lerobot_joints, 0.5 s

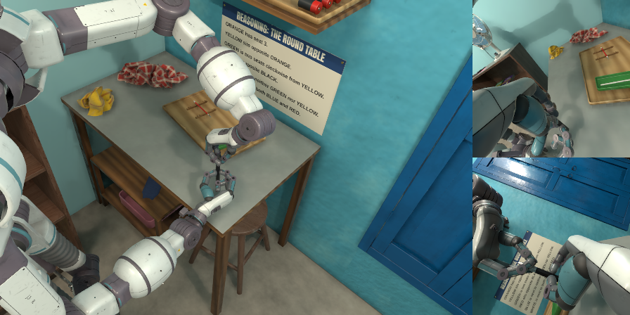R joints 16 10 -42 85 0 20 109, 570 193 105, 14 96 24, 99 -15 3, 0, tips 25 43 134, 27 68 136, 8 56 79. L joints 100 33 -114 95 104 -99 -156, 571 185 171, 0 -1 -100, 80 -59 0, 0, tips 26 -53 151, 35 -69 155, 8 -59 151. Torso joints 557. Base. Camera 368 -681 1110, 20 67 -72, 98 -20 8
{"right_j1.pos": 15.6, "right_j2.pos": 10.0, "right_j3.pos": -41.8, "right_j4.pos": 84.8, "right_j5.pos": 0.3, "right_j6.pos": 19.8, "right_j7.pos": 108.8, "right_grip.pos": 0, "right_thumb_x.pos": 25.4, "right_thumb_y.pos": 42.6, "right_thumb_z.pos": 134.5, "right_index_x.pos": 27.2, "right_index_y.pos": 68.4, "right_index_z.pos": 136.1, "right_middle_x.pos": 8.4, "right_middle_y.pos": 55.9, "right_middle_z.pos": 78.8, "left_j1.pos": 99.5, "left_j2.pos": 32.6, "left_j3.pos": -114.0, "left_j4.pos": 94.7, "left_j5.pos": 103.7, "left_j6.pos": -99.4, "left_j7.pos": -156.2, "left_grip.pos": 0, "left_thumb_x.pos": 25.9, "left_thumb_y.pos": -53.5, "left_thumb_z.pos": 151.4, "left_index_x.pos": 34.6, "left_index_y.pos": -69.0, "left_index_z.pos": 154.5, "left_middle_x.pos": 7.9, "left_middle_y.pos": -58.5, "left_middle_z.pos": 150.5, "t1.pos": 556.8, "forward.pos": 0.0, "left.pos": 0.0, "turn_left.pos": 0.0}

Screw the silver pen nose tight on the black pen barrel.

{"right_j1.pos": 15.7, "right_j2.pos": 10.1, "right_j3.pos": -42.0, "right_j4.pos": 84.6, "right_j5.pos": 0.5, "right_j6.pos": 19.9, "right_j7.pos": 109.0, "right_grip.pos": 0, "right_thumb_x.pos": 26.3, "right_thumb_y.pos": 56.1, "right_thumb_z.pos": 127.5, "right_index_x.pos": 30.0, "right_index_y.pos": 56.0, "right_index_z.pos": 128.2, "right_middle_x.pos": 8.4, "right_middle_y.pos": 56.0, "right_middle_z.pos": 78.7, "left_j1.pos": 99.3, "left_j2.pos": 32.8, "left_j3.pos": -113.8, "left_j4.pos": 94.5, "left_j5.pos": 104.2, "left_j6.pos": -99.3, "left_j7.pos": -155.0, "left_grip.pos": 27, "left_thumb_x.pos": 21.3, "left_thumb_y.pos": -29.0, "left_thumb_z.pos": 153.3, "left_index_x.pos": 35.3, "left_index_y.pos": -86.1, "left_index_z.pos": 155.2, "left_middle_x.pos": 9.0, "left_middle_y.pos": -85.4, "left_middle_z.pos": 154.7, "t1.pos": 556.8, "forward.pos": 0.0, "left.pos": 0.1, "turn_left.pos": 0.0}
